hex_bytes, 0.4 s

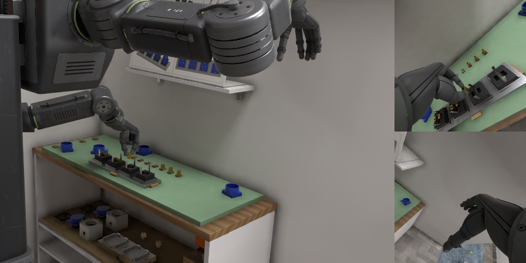R 214 95 1027, 0 100 0, 68 0 73, 81, tips 13 -10 103, 18 89 104, 3 90 105, -11 90 102, -24 88 86. L -188 457 1395, 0 100 1, -65 1 -76, 2, tips 13 -29 104, 13 -51 105, 6 -36 57, -8 -34 51, -18 -34 46. Base. Camera 550, 2 26 97, 100 -6 0

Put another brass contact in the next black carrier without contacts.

8008008008008008000008008008008008008008008008008008008008008008007FC7FF867800800800FFF800800800800800800800800800800800800800800800800800800
